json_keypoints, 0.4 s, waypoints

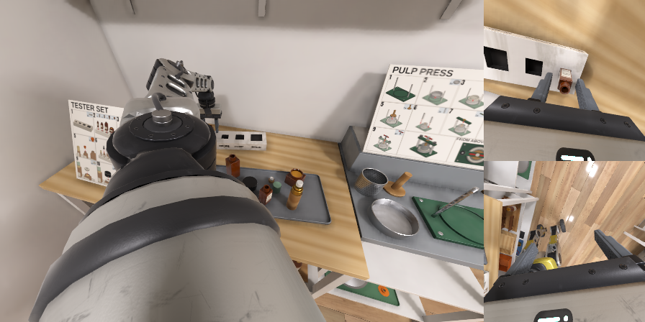R 292 -278 362, 0 0 -100, 0 -100 0, 110. L 191 764 76, 0 0 -100, -91 42 0, 46. Base. Head 68 43. Camera 71 77 514, 27 67 -69, 93 -38 0
{"right": {"points": [292.4, -278.1, 482.3, 292.5, -213.1, 362.3, 292.5, -343.1, 362.3]}, "left": {"points": [191.8, 764.2, 195.9, 161.4, 777.9, 76.0, 221.4, 750.2, 75.8]}, "base": [0.0, 0.0, 0.000], "head": [1.186, 0.755]}

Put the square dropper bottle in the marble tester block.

{"right": {"points": [292.3, -278.5, 482.3, 292.3, -213.4, 362.3, 292.3, -343.4, 362.2]}, "left": {"points": [196.4, 736.2, 252.6, 168.2, 752.4, 132.4, 225.2, 719.0, 132.7]}, "head": [1.185, 0.755]}
